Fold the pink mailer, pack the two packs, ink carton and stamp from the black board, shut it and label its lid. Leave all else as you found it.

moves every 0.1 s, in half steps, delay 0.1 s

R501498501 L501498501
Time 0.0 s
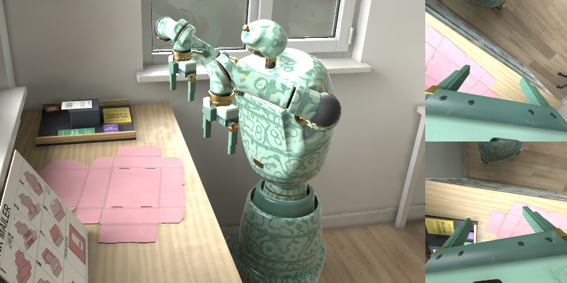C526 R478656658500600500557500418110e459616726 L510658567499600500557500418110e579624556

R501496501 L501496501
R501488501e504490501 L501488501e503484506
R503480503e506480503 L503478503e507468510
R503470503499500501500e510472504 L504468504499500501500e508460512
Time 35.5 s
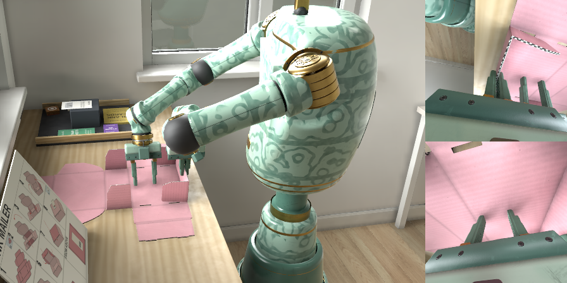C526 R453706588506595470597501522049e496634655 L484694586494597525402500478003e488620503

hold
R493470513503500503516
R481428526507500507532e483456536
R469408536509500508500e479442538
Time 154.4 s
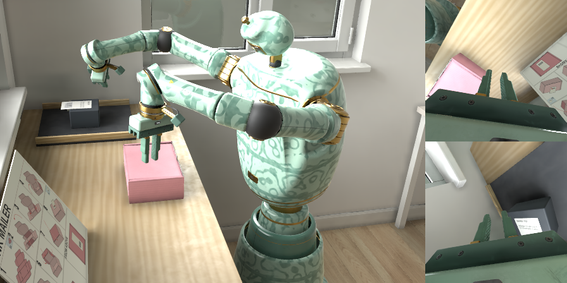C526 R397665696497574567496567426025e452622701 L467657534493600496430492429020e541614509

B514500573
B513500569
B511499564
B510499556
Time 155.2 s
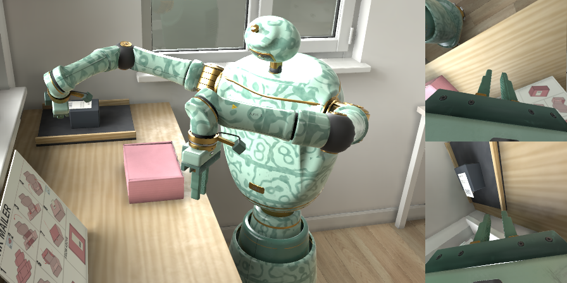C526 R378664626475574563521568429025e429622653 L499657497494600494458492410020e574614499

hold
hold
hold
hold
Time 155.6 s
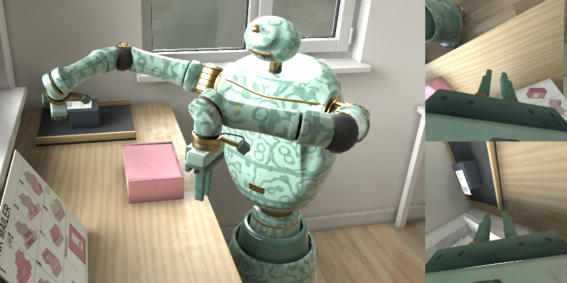C526 R378665625474574562522567429025e429622653 L500657497494600494458492409020e574614499

hold
hold
hold
R486506542513508504500
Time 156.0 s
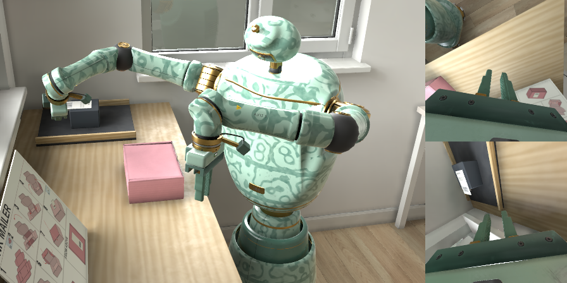C526 R378665625474574562522567429025e429622653 L499657497494600494458492409020e574614499

R473512582524514509500
R469516597529516510500
R469514597530518509500
R469514594530518509500
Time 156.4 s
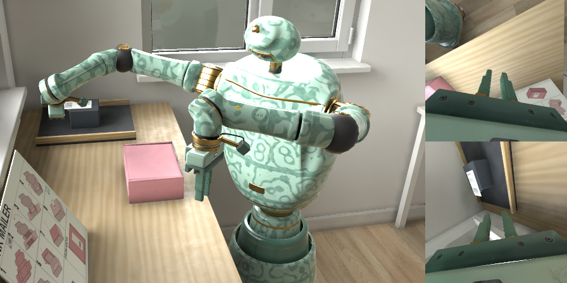C526 R373667640477562575512578439025e429625656 L499657497494600494458492409020e574614499

R471514593530516512500
R471514593530516512500
R472516589529516510500
R477524577526514508500
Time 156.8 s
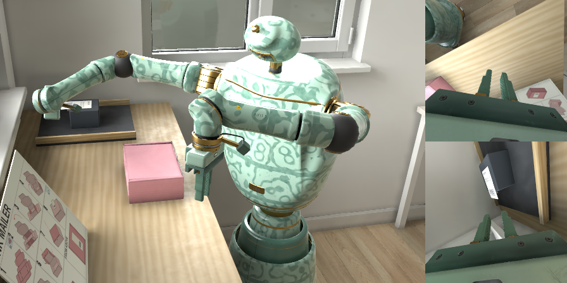C526 R366671663486539591497592460025e428633657 L499657497494600494458492409020e574614499

R485530563521510506500
R489532547516504507500
R493534537510500504500
R495536531509498503500
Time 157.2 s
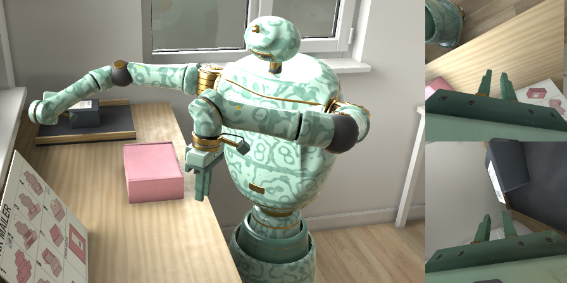C526 R362678676491525596491596474025e427639654 L499657497494600494458492409020e574614499

R498536526507498501500
R499522513
R499506504
hold
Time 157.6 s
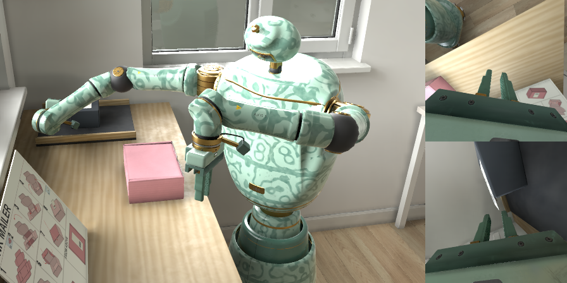C526 R362684680490520597491597479025e427642654 L499657497494600494458492409020e574614499

hold
R503508517504500501500
R504516534509500503500e505520515
R500512547513500504500e508524518
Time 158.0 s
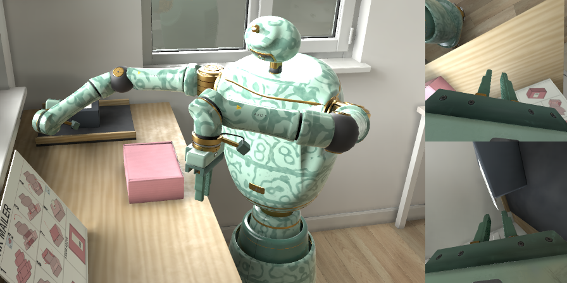C526 R362685683490518598490598481025e428645655 L499657497494600494458492409020e574614499

R499504551516500504500
R500500530
R500500508
R501500501
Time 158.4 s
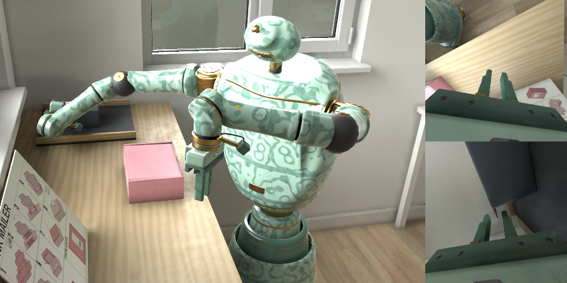C526 R362686691490510599488599489025e428647657 L499657497494600494458492409020e574614499

R501498501500500500475
hold
hold
hold
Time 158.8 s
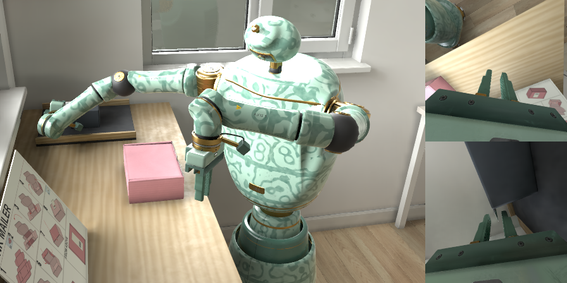C526 R362686691490510599488599488025e428647657 L499657497494600494458492409020e574614499

hold
hold
hold
R500506500
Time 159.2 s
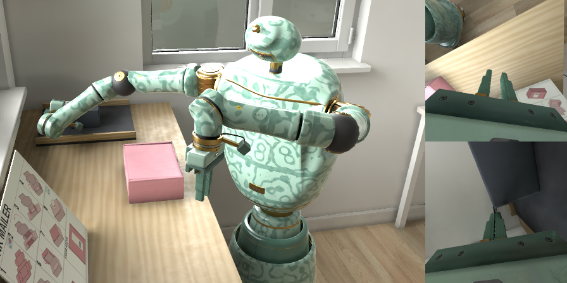C526 R362685691489509599489599490000e428647657 L500657497494600494458492409020e574614499

R500504500497500503500
R497500500496500510500
R496494499492502520500
R493482499490502529500
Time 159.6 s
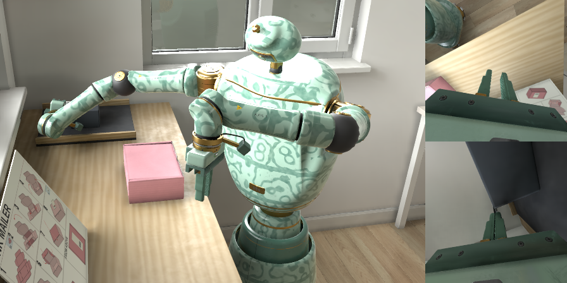C526 R362685691489510599481597488000e428647657 L500657497494600494458492409020e574614499

R489470498491502533500
R489454498491504536500
R489440498493504534500
R490426499495502528500
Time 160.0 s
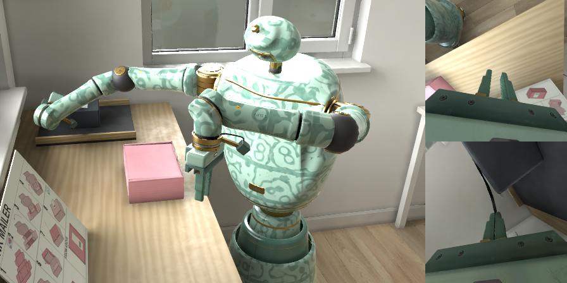C526 R359675690489514598457588483000e428642660 L499657497494600494458492409020e574614499

R490418499497500521500
R496446499
R501480501
hold
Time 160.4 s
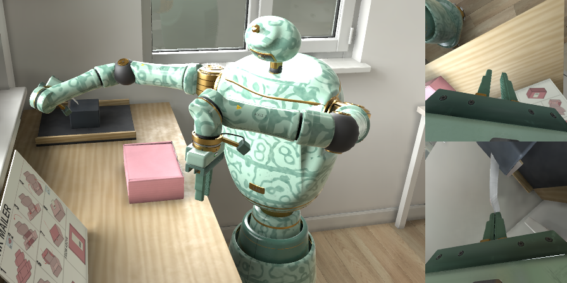C526 R358664690488515598448584481000e429639663 L500657497494600494458492409020e574614499

hold
R501474496499502516500
R504452490497500530500
R508460483497488524500
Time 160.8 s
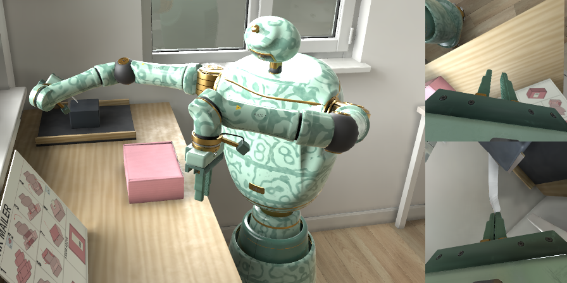C526 R358659689486514598440577480000e430638665 L499657497494600494458492409020e574614499

R509478476496476513500
R509488470495468506500
R511494464493464504500
R514498461494464503500
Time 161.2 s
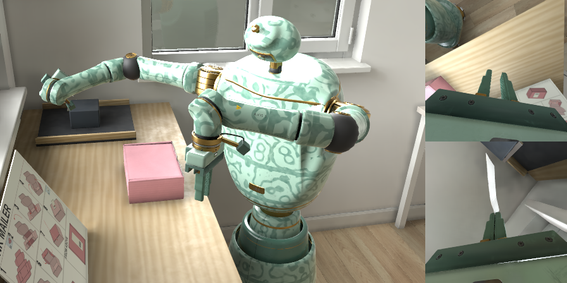C526 R360656682463517591441571463000e435638677 L499657497494600494458492409020e574614499

R513498460494464503500
R513500460494464503500
R513500460494464503500
R514498458494464503500
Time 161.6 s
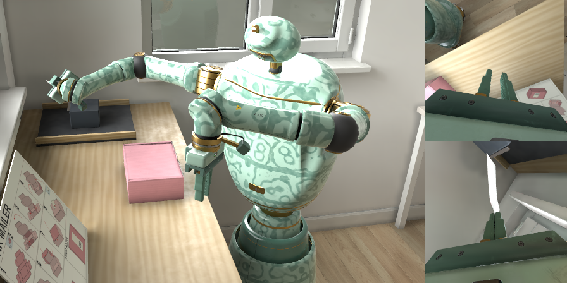C526 R362656673439519577452568445000e441640687 L499657497494600494458492409020e574614499

R514498458494464503500e528514532
R514498458494464503500e527518530
R514500456494464503500
R515498457496464504500
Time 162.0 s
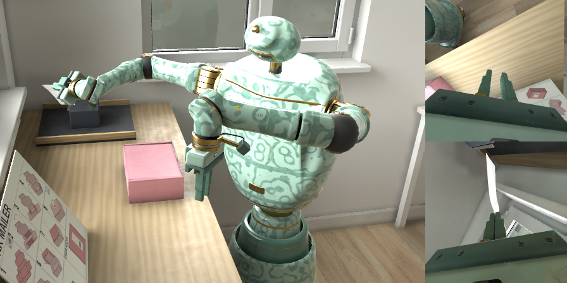C526 R365655663420520557467564431000e447643694 L499657497494600494458492409020e574614499

R515498457496464504500
R517498456494464503500
R517498456494462503500
R517498456494462503500
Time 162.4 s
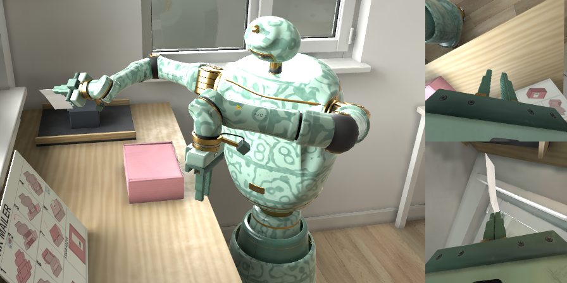C526 R369655653407519532486561422000e453645700 L499657497494600494458492409020e574614499

R518498457494464503500e531510526
R520498455494464503500e532512524
R518498454494462503500
R520496455494462503500
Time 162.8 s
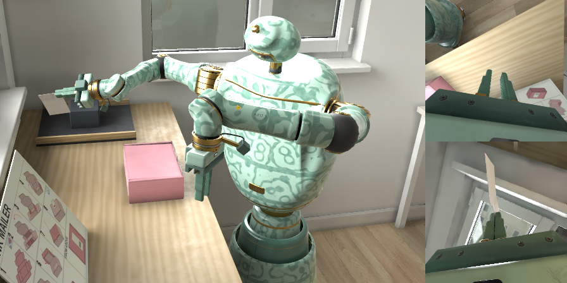C526 R373654642402517504507557418000e460646705 L499657497494600494458492409020e574614499

R521496454494462503500
R521498454494464503500
R522498455494464503500
R522498455494462503500
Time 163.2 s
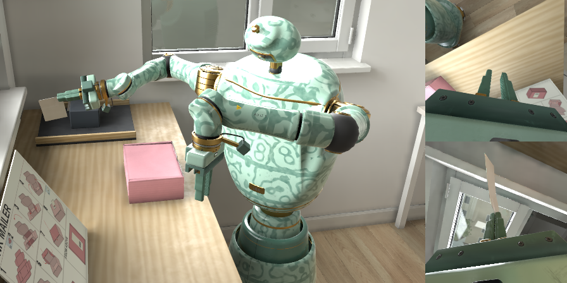C526 R377654633403515480525555420000e464646708 L499657497494600494458492409020e574614499

R521498460494464503500
R513498477496478502500
R504500493
hold
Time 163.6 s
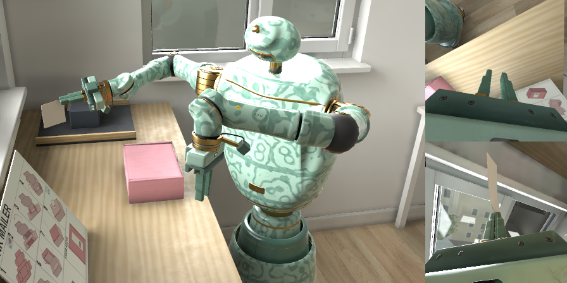C526 R380653626409512460540553425000e468646710 L499657497494600494458492409020e574614499

R500500500
hold
R500500497
R500500494500498500500 B500500498
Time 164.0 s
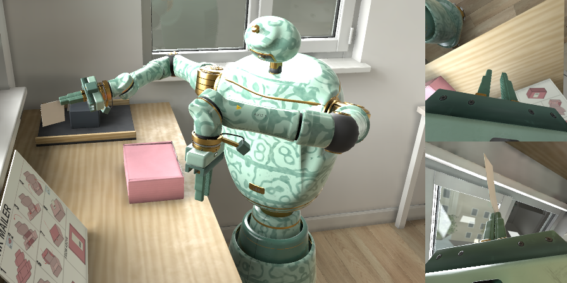C526 R380653626409512460540553425000e468646710 L499657497494600494458492409020e574614499

R500498489 B499501496
R498498485500498500500 B499501494
R498498482500498500500e484506491 B499501493
R496500477500496500500 B498501492
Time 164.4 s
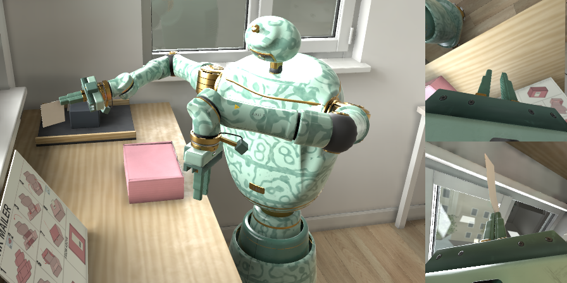C526 R380653626409512460540553425000e467646710 L498657498494600494457492410020e573614499

R496498472500496500500 B498501490
R498500470500496500500 B498501488
R496500466500494500500 B497502487
R494498462500494500500 B497502486
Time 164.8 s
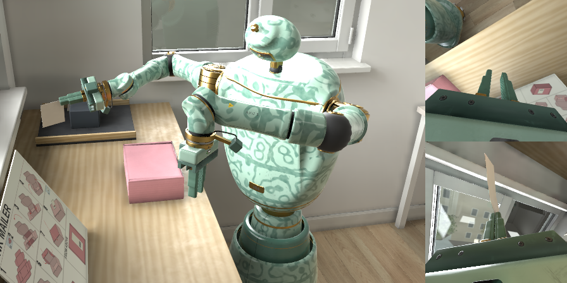C526 R380654626409512460540553425000e466646711 L495657501494600494454492411020e570614499

R496498458500494500500 B497502485
R494500454500494500500 B497502484
R494498451500492500500 B496502482
R494498448500492500500 B496502481
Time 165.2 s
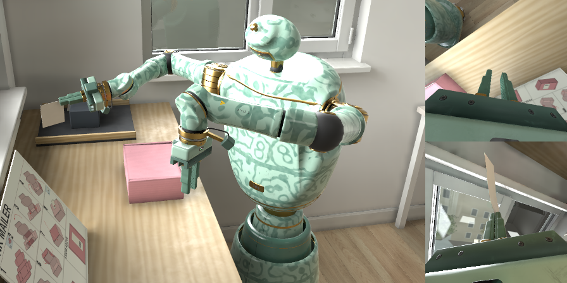C526 R380653626409512460540553426000e464644712 L490657506494600495449492414020e565614500

R494498448499492499500 B496502480
R494500442500492500500 B496503480
R492500441500492500500 B496503479
R494498439500490500500 B496503478
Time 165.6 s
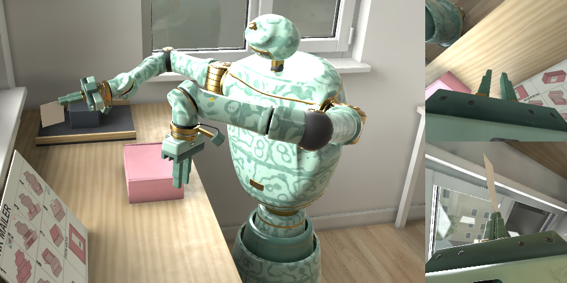C526 R380653626409513460540553425000e462641712 L485657512493600495444492418020e559614501

R494500439500490500500 B496503477
R494500437500490500500 B495503477
R492498435500490500500 B495503477
R493496434499490501500 B495503476
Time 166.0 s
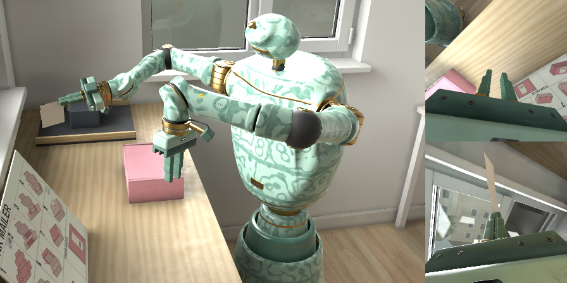C526 R380653626409513460541553426000e462639712 L479657519493600496438492422020e552614503

R493500434500490500500 B495503476
R492500435500492500500 B495503476
R493498434500490500500e463484455 B496503476
R493498434500490500500 B496503476
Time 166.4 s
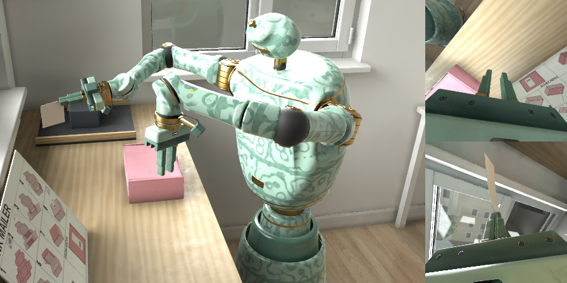C526 R380653626409512460540553425000e463636712 L474657527493600496433492427020e546614505

R492498435500490500500 B495503476
R492500438500490500500 B495503477
R494498439500492500500 B495503477
R495500438500492500500 B496503478
